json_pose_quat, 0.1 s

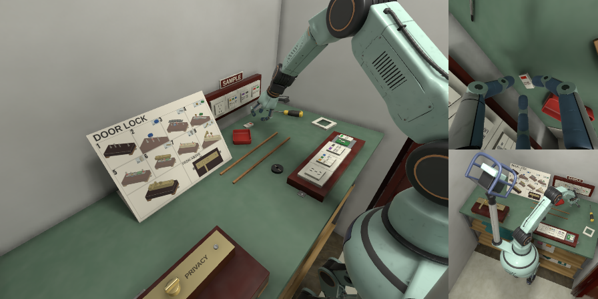R 644 -203 74, 50 -3 -87, -43 86 -27, 36, tips 0 -26 147, 22 13 147, -22 13 146. Base. Camera 27 482 547, 65 -47 -60, -63 -78 -6
{"arm": {"position": [0.644, -0.203, 0.074], "rotation": [0.244, -0.251, 0.933, -0.081], "gripper": 0.036, "thumb": [0.000, -0.026, 0.147], "index": [0.022, 0.013, 0.147], "middle": [-0.022, 0.013, 0.146]}, "base": [0.000, 0.000, 0.000]}

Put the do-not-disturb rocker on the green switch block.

{"arm": {"position": [0.686, -0.185, 0.073], "rotation": [0.276, -0.271, 0.919, -0.076], "index": [0.023, 0.013, 0.147], "middle": [-0.023, 0.013, 0.146]}}
